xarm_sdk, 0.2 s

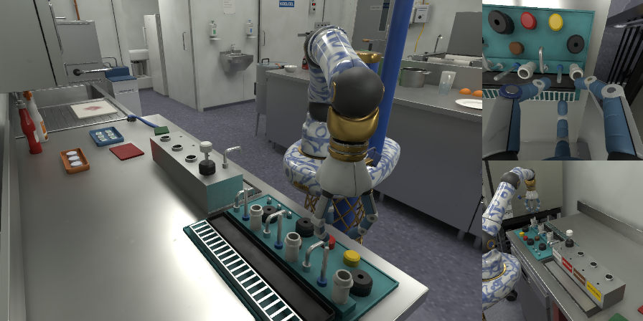R 549 318 1073, -1 0 -100, 62 79 0, 43, tips 0 -30 147, 26 15 146, -26 15 146. Base. Camera 993 511 1429, -64 -63 -43, -70 72 -1
arm.set_servo_cartesian([548.5, 317.6, 1072.9, -179.8, -0.4, 141.8])
arm.set_gripper_position(260)
arm.move_thumb(0.0, -29.7, 146.6)
arm.move_index(25.8, 14.9, 146.2)
arm.move_middle(-25.6, 14.7, 146.2)
base.move(0.0, 0.0, 0.0)

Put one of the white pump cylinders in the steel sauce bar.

arm.set_servo_cartesian([563.1, 348.7, 1038.5, -180.4, -0.1, 139.8])
arm.set_gripper_position(261)
arm.move_thumb(0.0, -29.8, 146.7)
arm.move_index(26.2, 15.1, 146.3)
arm.move_middle(-25.9, 15.0, 146.3)
base.move(0.0, -0.1, 0.0)
